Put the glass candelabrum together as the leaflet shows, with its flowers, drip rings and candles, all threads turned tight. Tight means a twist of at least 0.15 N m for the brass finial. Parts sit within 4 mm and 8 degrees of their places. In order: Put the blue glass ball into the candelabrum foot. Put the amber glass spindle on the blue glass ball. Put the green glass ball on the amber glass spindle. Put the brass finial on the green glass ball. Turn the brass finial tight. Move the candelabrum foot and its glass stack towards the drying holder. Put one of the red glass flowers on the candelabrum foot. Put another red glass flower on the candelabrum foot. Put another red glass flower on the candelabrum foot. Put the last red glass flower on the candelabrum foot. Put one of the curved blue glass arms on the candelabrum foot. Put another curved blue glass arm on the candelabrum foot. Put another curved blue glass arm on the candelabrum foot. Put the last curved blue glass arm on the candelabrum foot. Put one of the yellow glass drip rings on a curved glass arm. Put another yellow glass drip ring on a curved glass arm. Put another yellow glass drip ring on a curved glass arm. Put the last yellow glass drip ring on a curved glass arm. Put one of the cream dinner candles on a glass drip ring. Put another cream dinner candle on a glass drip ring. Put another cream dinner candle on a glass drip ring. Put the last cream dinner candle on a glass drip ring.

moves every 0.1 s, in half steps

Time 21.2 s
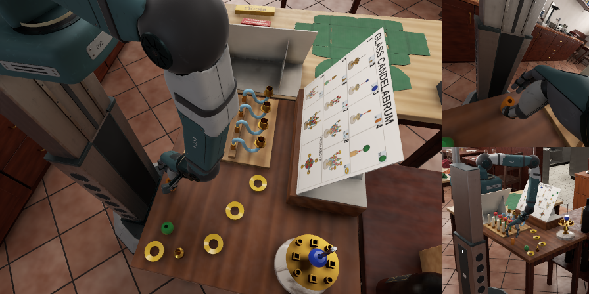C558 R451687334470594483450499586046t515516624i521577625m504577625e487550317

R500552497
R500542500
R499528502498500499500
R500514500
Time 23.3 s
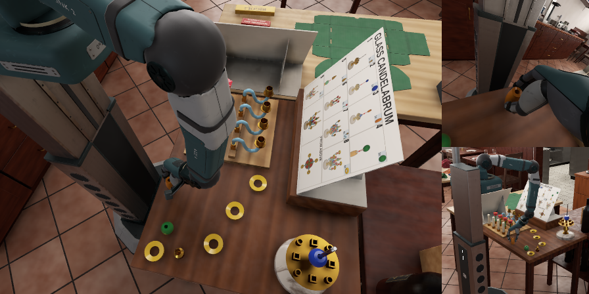C558 R451693334471594483450500587023t515527624i521565625m504565626e487558318

R499452502
R499454502
R500464500
R500476500
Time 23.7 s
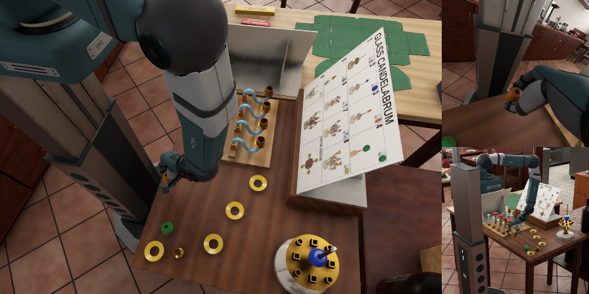C558 R451685334471594483450500587023t515527624i521565625m504565626e487549317

R500488500
R500496500
hold
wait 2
R525486489490506500500
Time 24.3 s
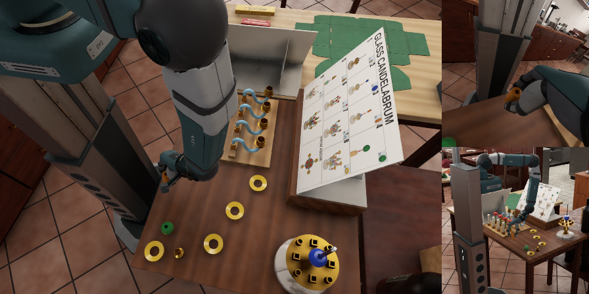C558 R451684334471594483450500587023t515527624i521565625m504565626e487547317

R550472477479514501500
R572460466467526499500
R582454461460536495500
R584452455455548494500
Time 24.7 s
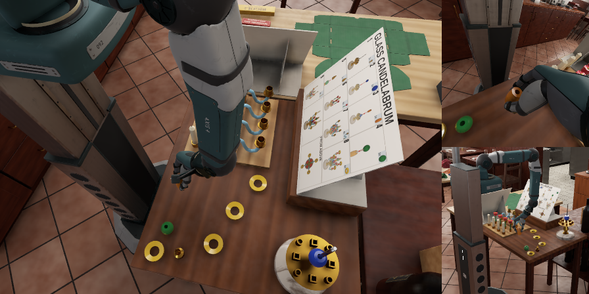C558 R465676327467589468467521592023t515527624i521565625m504565626e490536321

R581452455455558491500
R577454457458562488500
R573456459460564485500
R568458458464568484500
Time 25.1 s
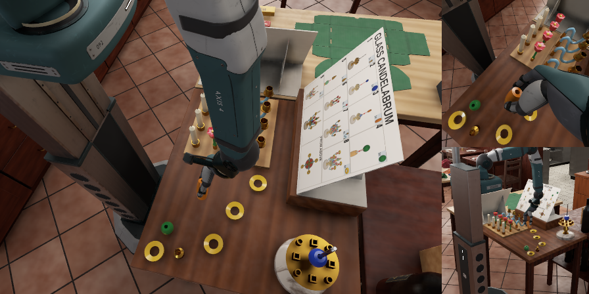C558 R482665317456579458511551585023t515527624i521565625m504565626e489524324

R566460458467570483500
R563460459470570480500
R559460460474570478500
R556460461478570477500
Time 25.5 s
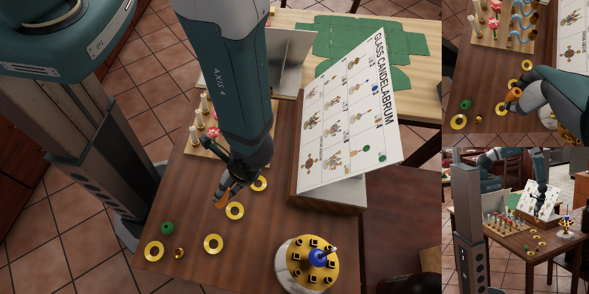C558 R495657309447578466557562554023t515527624i521565625m504565626e485515324

R556460461482570475500
R554460459483570473500
R554460459486570470500t500515496m501493497
R556458458490570468500
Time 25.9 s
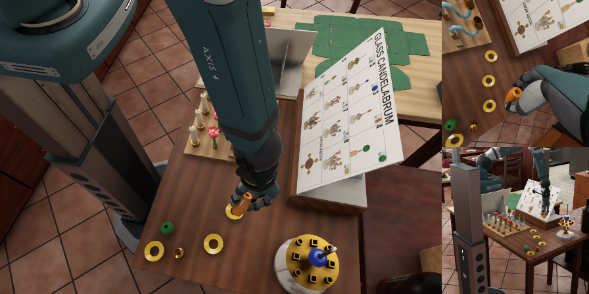C558 R507648301450585484585552508023t515527624i521565625m504565626e481507323

R556458458492570465500
R556458458495570465500
R557456456498568462500
R557454453500566459500
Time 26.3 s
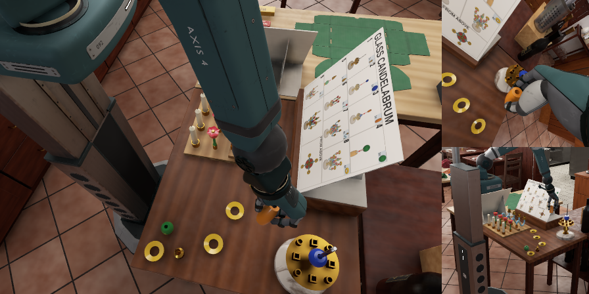C558 R520639292471596503587528460023t515527624i521565625m504565626e477502323

R559452450504564457500
R565452450506562455500
R569450448507558454500
R565456450508546460500
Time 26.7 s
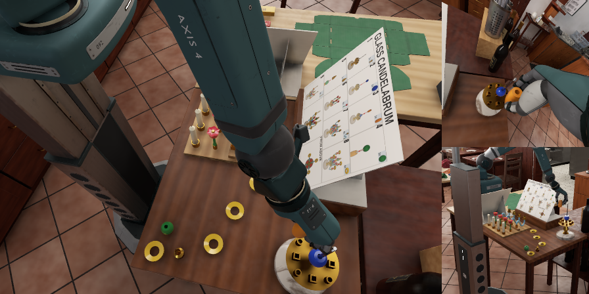C558 R536629282507599513565505424023t515527624i521565625m504565626e475500322

R557464453508536468500
R541480466505524478500
R526492478503514487500
R513498490501506493500
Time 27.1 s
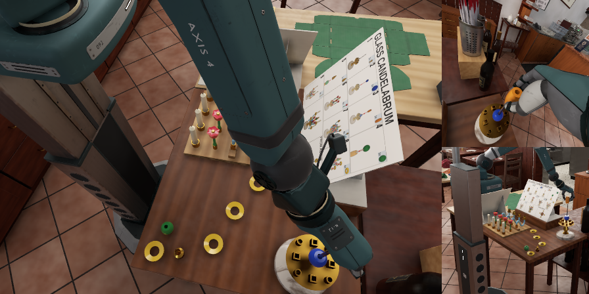C558 R546624274527595515549499413023t515527624i521565625m504565626e476502321

hold
hold
hold
hold
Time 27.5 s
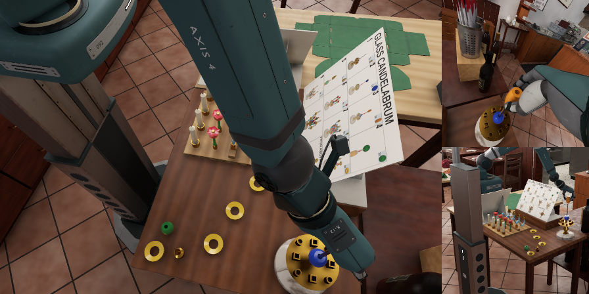C558 R547624274528595514549498413023t515527624i521565625m504565626e476503321

R498506499
R498510499502502501500
R500514497
R498520499
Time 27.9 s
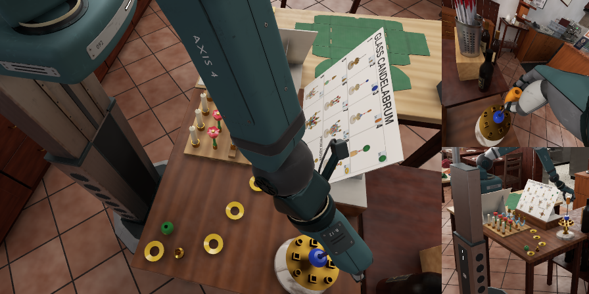C558 R547626274528595515548499412023t515527624i521565625m504565626e477504320

R499532502
R500542500
R500548500
R498552499
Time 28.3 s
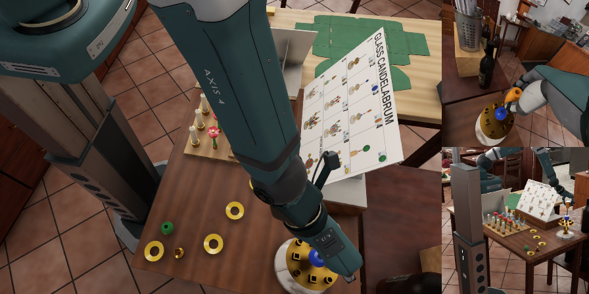C558 R547636274528595515548500412023t515527624i521565625m504565626e479510318

R498552499
R497552500
R498550499
R498546499
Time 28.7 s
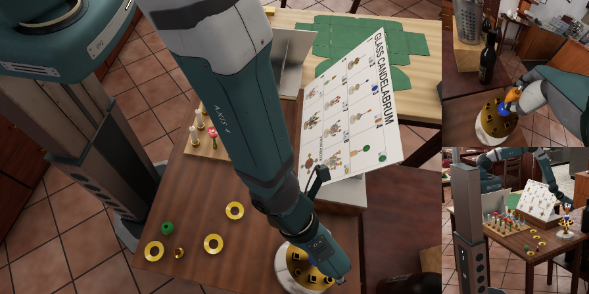C558 R547647274528595515548500412023t515527624i521565625m504565625e482520316

R498534499
R498520499t501512497i500493498m500495498
R498508499t500504499i500498499m500498499
Rt500499500i500501500m500501500
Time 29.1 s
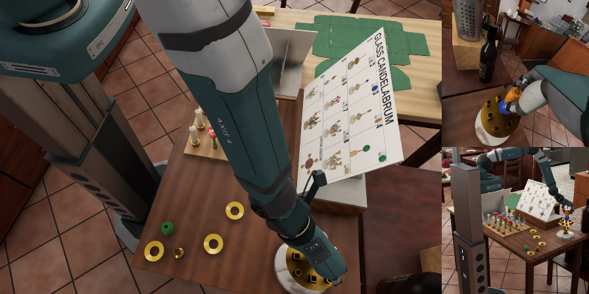C558 R546651274528595515548499412024t515526624i521565625m504566625e483524315

Rt500497500i500503500m500503500
Rt500495500i500505500m500505500
Rt499492500i500509500m500509500
Rt500495500i500507500m500506500
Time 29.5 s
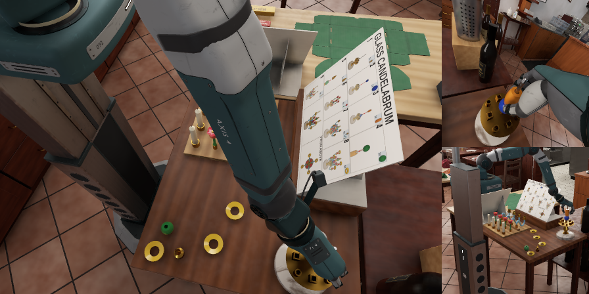C558 R546651274528595515548499412038t515520624i521573625m504573625e483524315

R502500501t500498500i500503500
hold
hold
hold
R496474499
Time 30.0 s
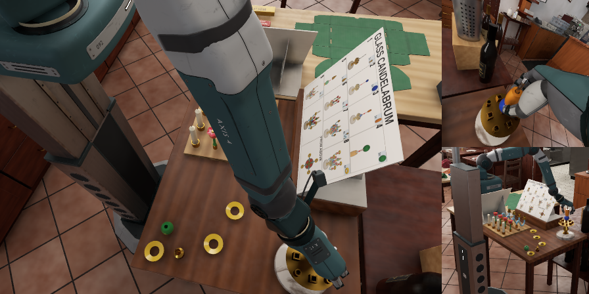C558 R546651274528595515548500412040t515519624i521574625m504574625e483524315

R487452497500502500500t500495500i500506500m500506500
R462458492500506500500t500494500
R435482488500510500500
R414506488500512500500t500498500
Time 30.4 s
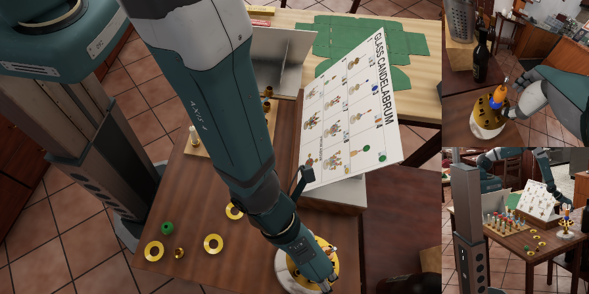C558 R536644272529595513543499410051t515514624i521580625m504580626e479516314

R398524491500514500500
R392534499500514500500
R392540505502514501500
R393542510500514503500
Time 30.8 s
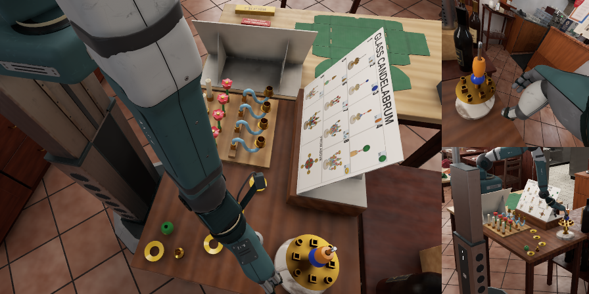C558 R514651272530595510533499406052t515513624i521580625m504580626e473516308

R395544514497510503500
R399544518493498512500
R404546525489488520500
R412544528487480523500
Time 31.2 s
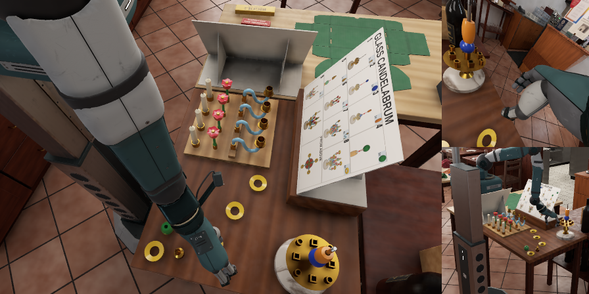C558 R492661277520598504537497407052t515513624i521580625m504580626e467522301

R418542531487476525500
R425540531486474527500
R428540534487474525500
R427544538488474527500
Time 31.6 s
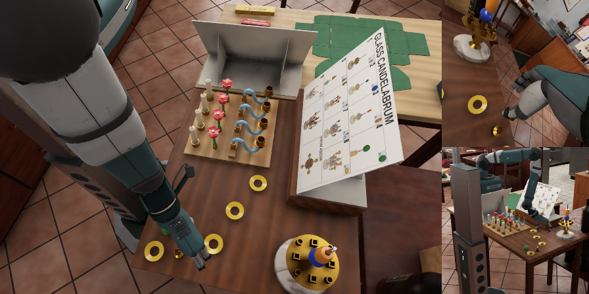C558 R475670284501600496555496416052t515513624i521580625m504580626e464530296

R425546544488474527500
R424550551489480522500
R423554556493488518500
R430552554497498510500
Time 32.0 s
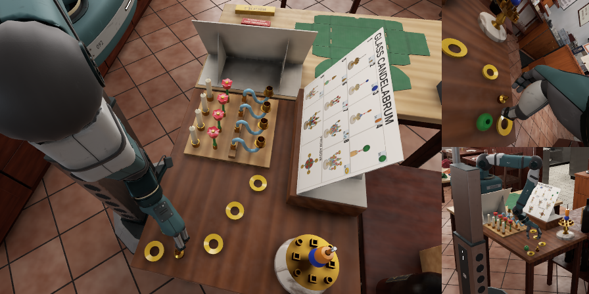C558 R458681294487599489565500424052t515513624i521580625m504580626e459544292

R442548548499506504500
R464538535500506500500
R481528520
R491514508500502500500
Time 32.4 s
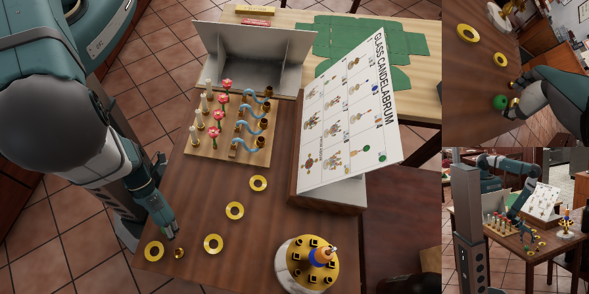C558 R452688301486598489563500422052t515513624i521580625m504580626e455556291

hold
hold
hold
hold
R498518499
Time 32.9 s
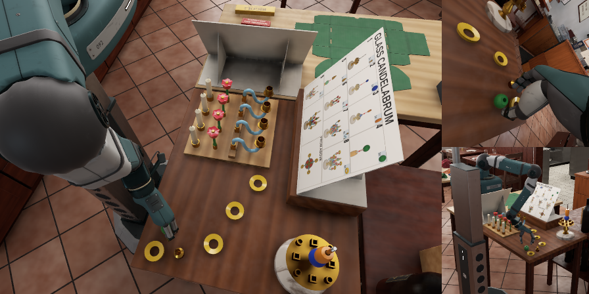C558 R451689301486598489562500422052t515513624i521580625m504580626e455557291

R498536499
R498542499
R501540498
R500530500
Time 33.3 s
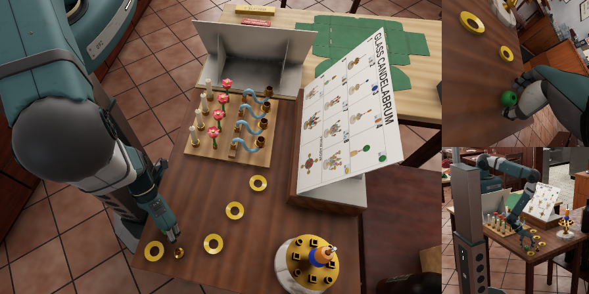C558 R451698301486598489562500422052t515513624i521580625m504580626e454564292

R500520500
R500510500
hold
hold
Rt500506500i500495500m500495500
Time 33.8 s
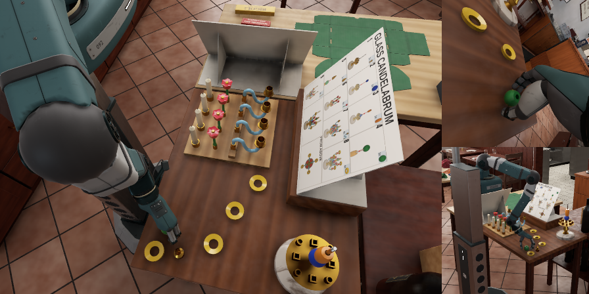C558 R451699301486598489562500422051t515513624i521580625m504580626e454567293

hold
Rt500505500i500495500m500495500
Rt500504500i500495500m500495500
Rt500504500i500496500m500495500
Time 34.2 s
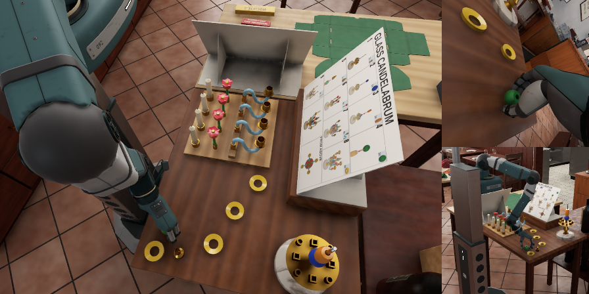C558 R451699301486598489562500422038t515520625i521573625m504573626e454567293

Rt500504500i500496500m500495500
Rt500504500i500496500m500495500
Rt500505500i500496500m500495500
Rt500501500i500499500m500499500
Rt501507498i500497499m500498499
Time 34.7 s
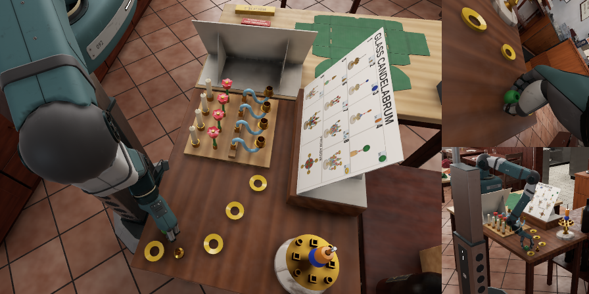C558 R451699301486598489562500422032t515522625i521570625m504569626e454567293

Rt501513497i499493498m500496498
Rt501517496i499491498m500495498
R500490500t501515496
R500470500t501516496i500490498m501494498
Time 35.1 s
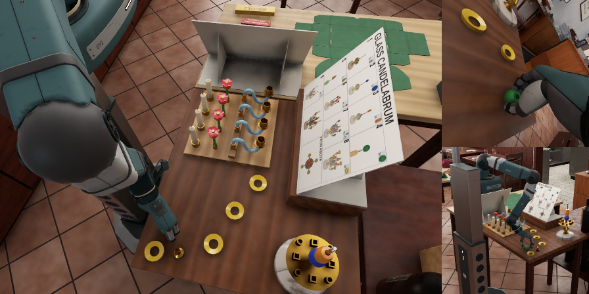C558 R451698301486598489562500422029t516525624i521570625m504569625e454566292

R500456500
R500450500
R500458500
R498470499
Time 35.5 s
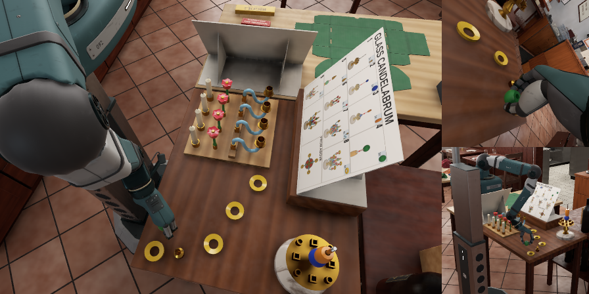C558 R451688301486598489562500422029t516525624i521569625m504569625e455557291

R498484499
R500492500
hold
R500500500
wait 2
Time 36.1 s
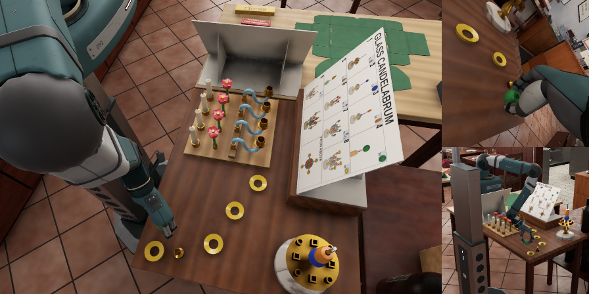C558 R451687301486598489562500422029t516525624i521569625m504569625e455555291

R521478497500494500500
R543456492500488500500
R564440488500484500500
R577432486500480500500
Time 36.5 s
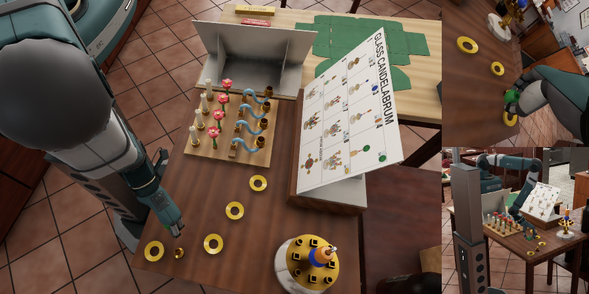C558 R459679299487598488568500427029t516525624i521569625m504569625e461545293

R584428484501480498500
R586430483501482498500
R589432480501484498500
R590432479501484498500t500515497
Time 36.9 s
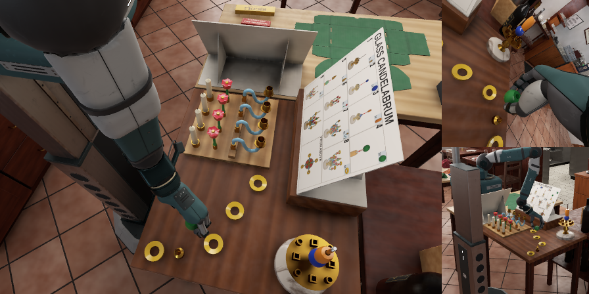C558 R477664295490599487578500437029t516525624i521569625m504569625e470525302

R590434479501486498500
R592436477503488500500
R593438476503490500500
R594440477501490498500
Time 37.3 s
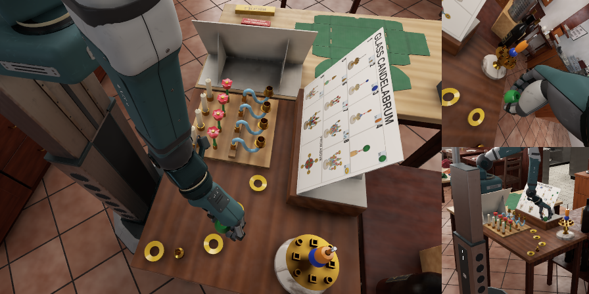C558 R497650290491599488583501445029t515524624i521569625m504569625e473509312

R594442474501490498500
R595442472501492498500
R595444472501494498500
R595448472501494498500
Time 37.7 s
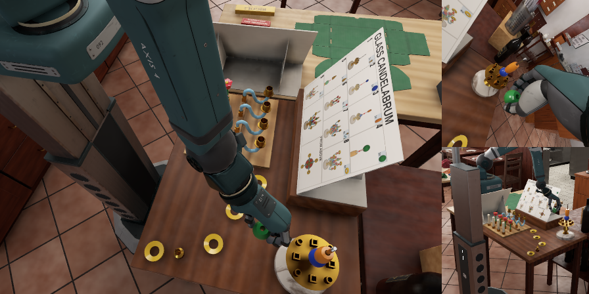C558 R517638284492599488586501450029t515524625i521569625m504569625e474501319

R598452472501494498500
R598454469501494498500
R592462470500494500500
R580472473
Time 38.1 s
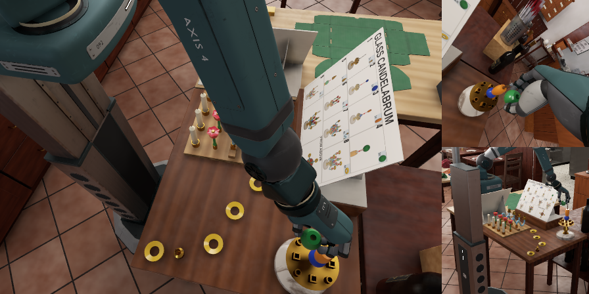C558 R538628277493599489589501454029t515524625i521569625m504569625e476501322

R558488483500498497500
R536498491498498499500
R517502496
hold
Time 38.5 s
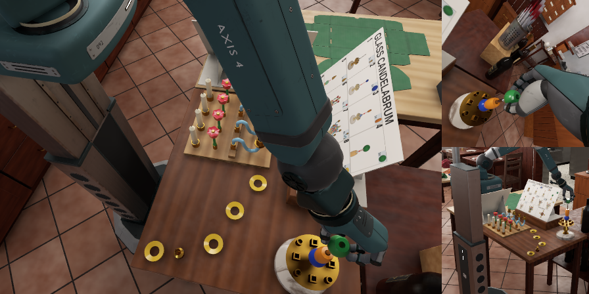C558 R547627274493599489590501455029t515524625i521569625m504569625e479505322

hold
hold
hold
R500506500
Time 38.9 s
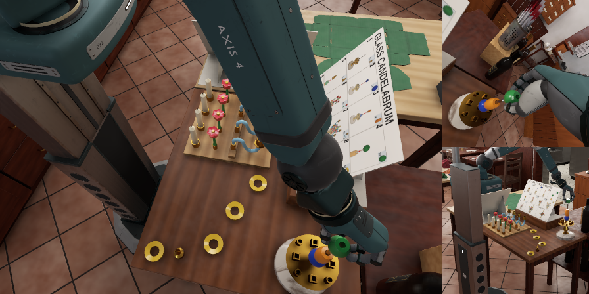C558 R547627274494599488589500455029t515524625i521569625m504569625e479505322

R501512498
R501520498500502500500
R500526500
R500538500500500500500
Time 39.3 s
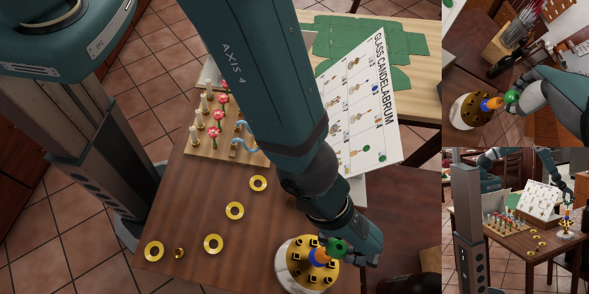C558 R547632274494599489589501455029t515524625i521569625m504569625e480508321

R502548501
R500542500
R500526500t501512497i499493498m500495498
R500512500t500504499i500498499m500499499
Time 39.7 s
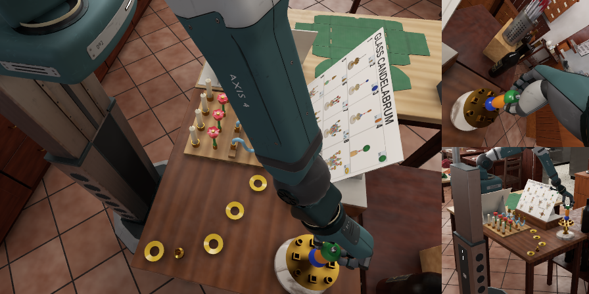C558 R547640274494599489589501455030t515524625i521569625m504568625e482514320

Rt500499500i500501500m500501500
Rt500497500i500503500m500504500
Rt500496500i500505500m500505500
Rt500493500i500508500m500508500
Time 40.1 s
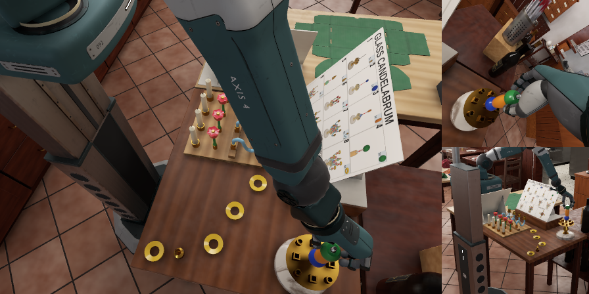C558 R547640274494599489589501455038t515520625i521573625m504573625e482515320

Rt500495500i500505500
Rm500503500
hold
hold
R500474500t500502500
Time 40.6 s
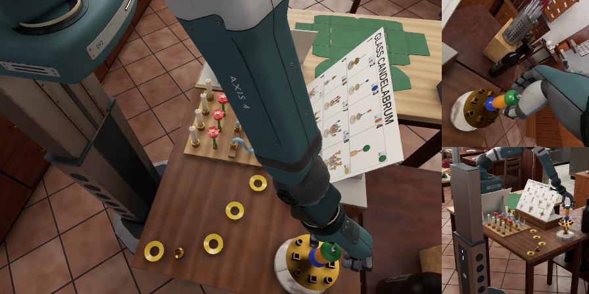C558 R547640274494599489589501455046t515516625i521577625m504578625e482515320

R497450500t501507499i500497500m500499500
R484436500500502500500t500502500i499500500m499500500
R466436498500504500500t500504500i500498500m500498500
R440460497502508501500t500498500i500499500
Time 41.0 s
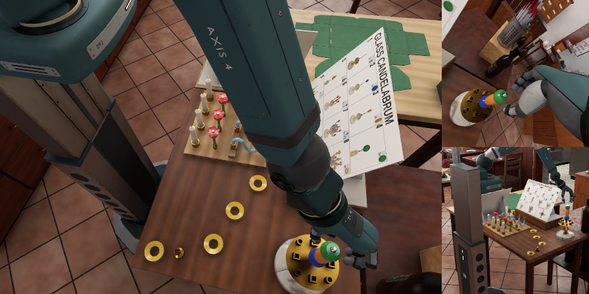C558 R542626274494599488588500453040t515520624i521575625m504576625e478504322

R419494498502510501500i500499500
R408522499501514498500
R403540501501516498500
R404554503504518498500
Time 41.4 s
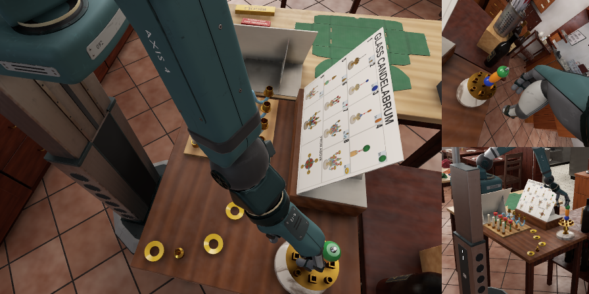C558 R522632274494599490583500444042t515518624i521575625m504575625e472500319

R407560506504520498500
R410562506504520498500
R410564506504520498500
R411564507504522495500
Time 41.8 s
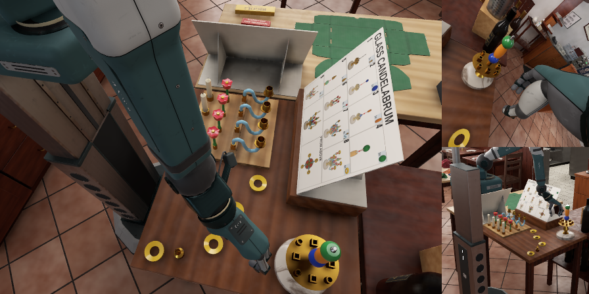C558 R503646276495600495573500432042t515518624i521575625m504575625e469506311

R413566508504522495500
R414568510504522495500
R416570511504522495500
R416572511504522495500
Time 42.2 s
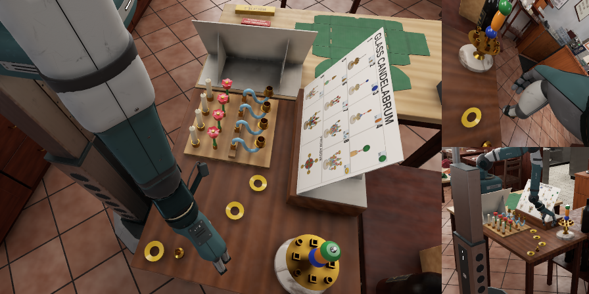C558 R485661279498600498561500421042t515518624i521575625m504575625e466518302

R416572511503522497500
R417574512503522497500
R422572513501520498500
R430568512501518498500
